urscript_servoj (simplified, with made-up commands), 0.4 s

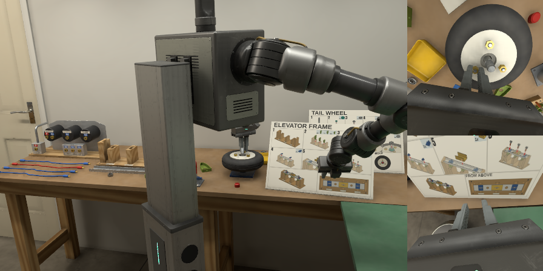R joints 69 44 -122 111 2 -28 -105, 485 -150 916, 45 54 -71, 76 -64 0, 30. L joints 86 41 -124 104 -55 -12 -127, 457 319 911, 1 0 -100, -99 12 -1, 13. Torso joints 887. Base. Camera -588 -946 1444, 52 81 -27, 83 -55 -5
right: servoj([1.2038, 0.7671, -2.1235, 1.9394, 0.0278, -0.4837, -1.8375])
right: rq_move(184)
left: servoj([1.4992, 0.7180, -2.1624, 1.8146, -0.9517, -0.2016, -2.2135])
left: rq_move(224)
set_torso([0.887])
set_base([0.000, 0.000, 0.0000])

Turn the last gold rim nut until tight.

right: servoj([1.2036, 0.7667, -2.1235, 1.9403, 0.0281, -0.4851, -1.8379])
left: servoj([1.5326, 0.6975, -2.2264, 1.8186, -0.9102, -0.1855, -2.8516])
left: rq_move(255)
set_base([0.000, 0.000, 0.0001])
